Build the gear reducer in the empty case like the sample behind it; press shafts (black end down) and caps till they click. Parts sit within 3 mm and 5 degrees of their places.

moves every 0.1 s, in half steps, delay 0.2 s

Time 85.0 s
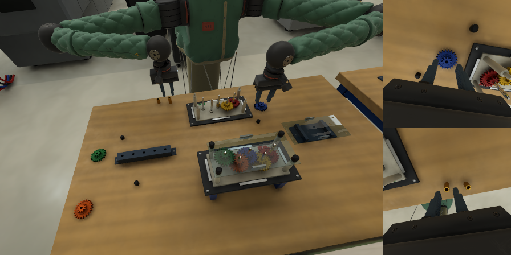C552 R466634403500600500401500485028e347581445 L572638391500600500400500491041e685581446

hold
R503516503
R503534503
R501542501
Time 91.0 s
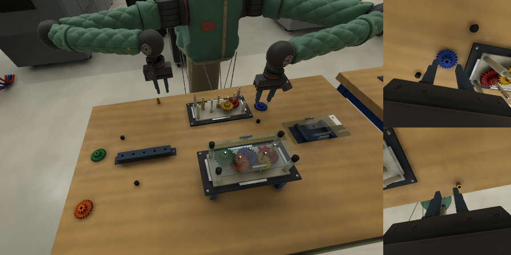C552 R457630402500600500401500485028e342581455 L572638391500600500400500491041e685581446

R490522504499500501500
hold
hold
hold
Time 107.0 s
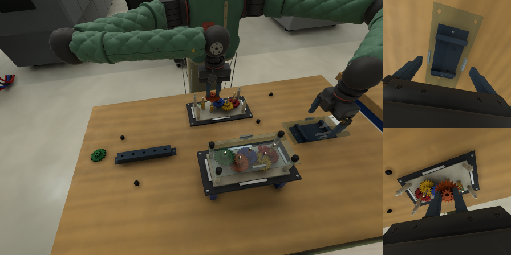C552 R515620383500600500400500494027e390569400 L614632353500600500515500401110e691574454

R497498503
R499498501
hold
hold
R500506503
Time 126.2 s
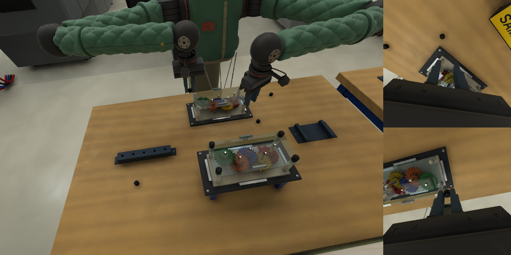C552 R495619392500600499401500485015e372571414 L553624373500600500415500447028e667572430

R501500504 L534530486500538500500
L537540486500538500500e515526510
L531546489500532500500
L521548493500522500500
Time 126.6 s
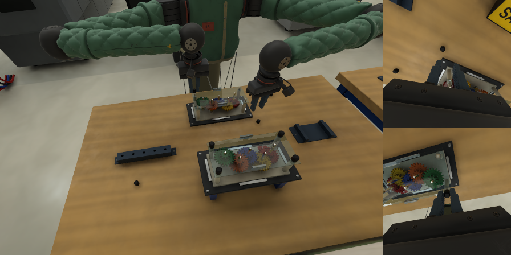C552 R497621393500600500401500485015e373572414 L561631370500600500403500475028e671577432

L511538497500512500500
L506516500
hold
hold
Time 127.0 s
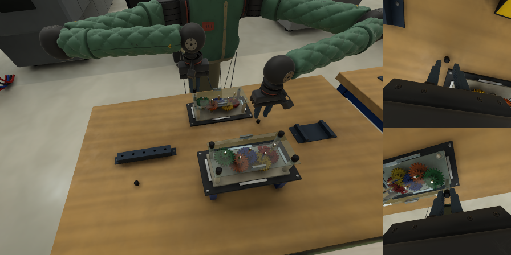C552 R497621393500600500401500485015e373571414 L564639368500600500401500485028e672580433

hold
R503506503 L500512503
R501514504 L500528503
R501522504 L500536503
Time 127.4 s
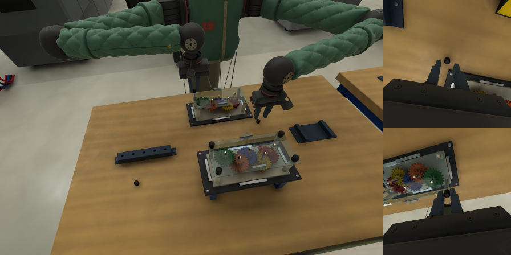C552 R497621393500600500401500485015e373572413 L564639368500600500401500485028e672581433

R503522503 L501530501500500500472
R503522503 L501516501
R501520504
R500522503
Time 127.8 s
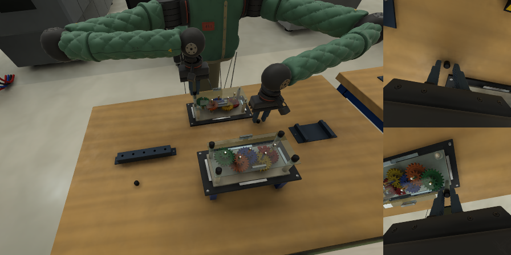C552 R497625393500600500401500485015e373574413 L564646368500600500401500485028e672584433

L501498501
R501512501
hold
hold
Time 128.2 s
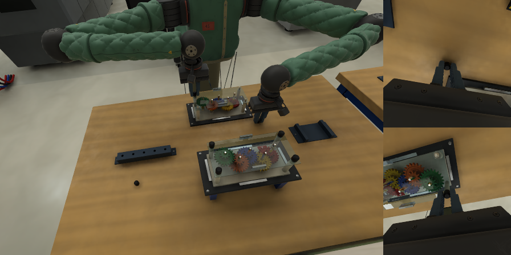C552 R497627393500600500401500485015e373574413 L564646369500600500401500485015e672584433

hold
hold
R501504501
R501498501500500500510
R501496501
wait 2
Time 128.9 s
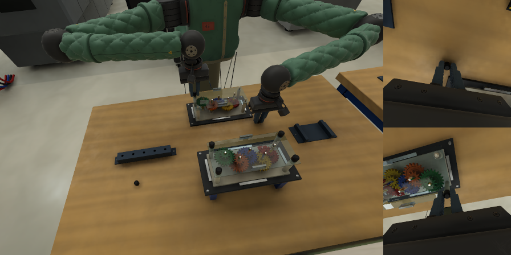C552 R497627393500600500401500485015e373574413 L564646368500600500401500485015e672584433

R503492503 L501494504
R503472503 L501476504
R500446500499500501504 L500452506
R487426481 L494424514
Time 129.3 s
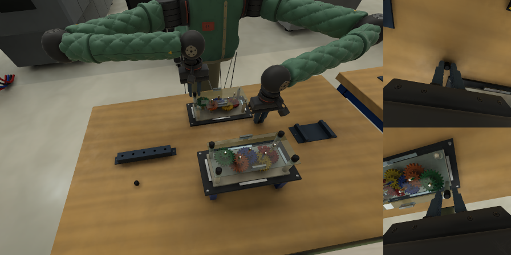C552 R497625393500600500401500485025e373574413 L564645368500600500401500485015e672584433

R474420456500500500500e491474511 L488408528e492456497
R458442429e487484515 L477410548
R446472410 L467424566
R443500402 L457446579
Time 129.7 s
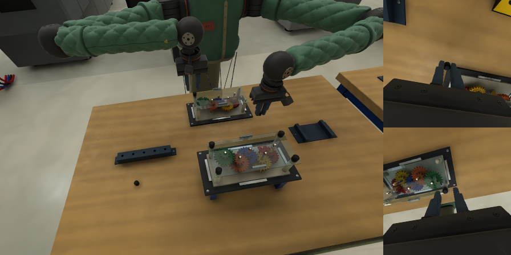C552 R493612387500600500401500485029e371568416 L562630372500600500401500485015e672575434

R444514400 L454464587
R444522400 L454476593
R444526406e497516500 L458486589e483490489
R443528405e500516497 L464500572
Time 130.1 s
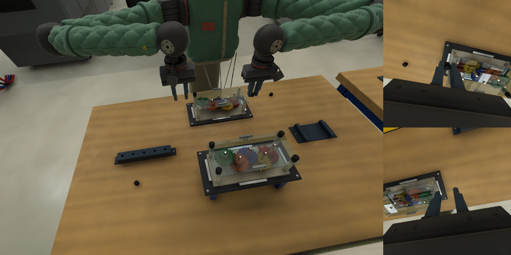C552 R482612366500600500401500485029e367572419 L553620388500600500401500485015e671570433

R446530405e506516492 L477510545
R446534402e511518486 L490510524
R447536406e514520483
R446534405e516518482
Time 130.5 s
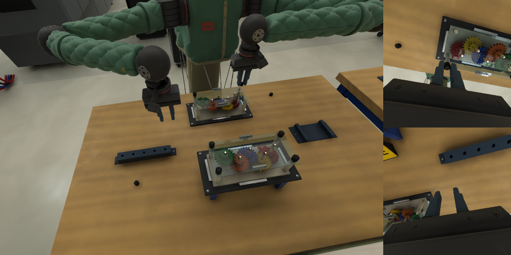C552 R468620344500600501401501485029e367575419 L546621401500600500401500485015e669569431

R446534405e521518476
R447534409e527516473
R447538409e530514471
R449540408
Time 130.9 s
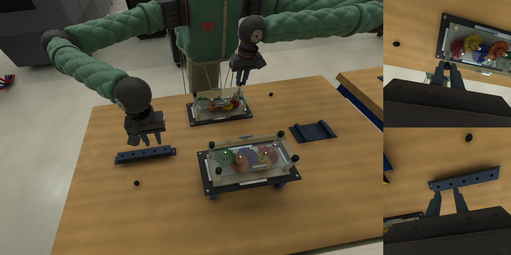C552 R457628324500600501401500485029e370577416 L546621401500600500401500485015e669569431

R453536412
R462538433
R475530454
R489514480
